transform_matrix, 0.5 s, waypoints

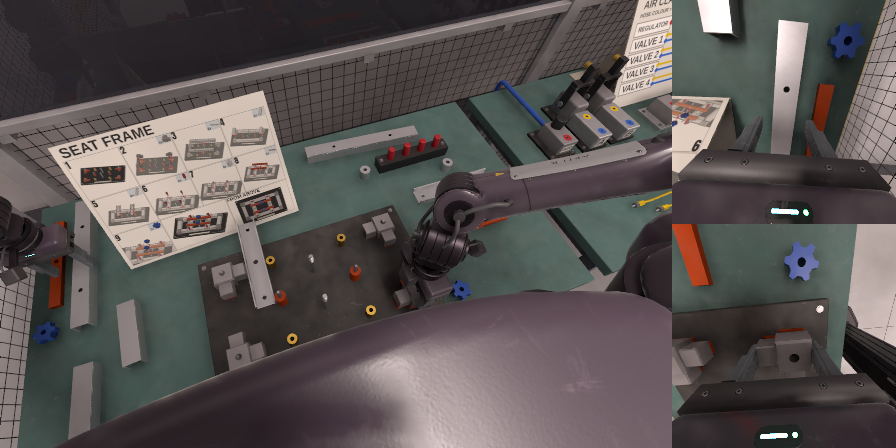R 276 -258 39, 0 0 -100, -100 1 0, 68. L 574 429 41, 0 0 -100, 0 100 0, 60. Base. Head -20 60. Camera 119 -23 707, 47 -17 -87, -34 -94 0
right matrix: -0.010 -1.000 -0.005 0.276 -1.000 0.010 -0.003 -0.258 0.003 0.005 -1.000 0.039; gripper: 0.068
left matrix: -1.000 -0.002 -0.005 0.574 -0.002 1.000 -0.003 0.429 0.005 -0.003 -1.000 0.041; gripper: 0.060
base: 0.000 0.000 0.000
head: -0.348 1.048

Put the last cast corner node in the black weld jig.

right matrix: -0.006 -1.000 -0.004 0.276 -1.000 0.006 0.000 -0.258 0.000 0.004 -1.000 0.027; gripper: 0.059
left matrix: -1.000 0.001 -0.006 0.574 0.001 1.000 0.004 0.429 0.006 0.004 -1.000 0.041
